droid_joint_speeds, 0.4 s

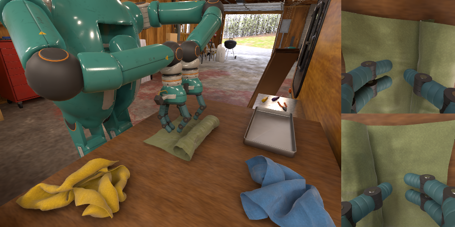R joints 66 34 -64 109 60 -95 -97, 391 -44 844, 12 0 -99, -99 -1 -12, 15, tips 0 -16 144, 12 15 146, -12 16 146. L joints 97 43 -102 113 -104 62 95, 395 77 844, 13 0 -99, 99 1 13, 14, tips 0 16 145, 12 -15 146, -12 -15 146. Torso joints 484. Base. Camera 655 -511 1138, -47 78 -41, 85 53 3

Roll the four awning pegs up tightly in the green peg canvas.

[-0.05, -0.03, -0.04, -0.12, 0.00, 0.08, -0.08, 0.86, 0.000, -0.007, 0.002, 0.000, 0.006, 0.002, 0.000, 0.004, 0.002, -0.09, -0.06, -0.02, -0.13, 0.02, -0.04, -0.09, 0.86, 0.000, 0.000, 0.000, 0.000, 0.000, 0.000, 0.000, 0.000, 0.000, 0.000, 0.000, 0.000, 0.000]
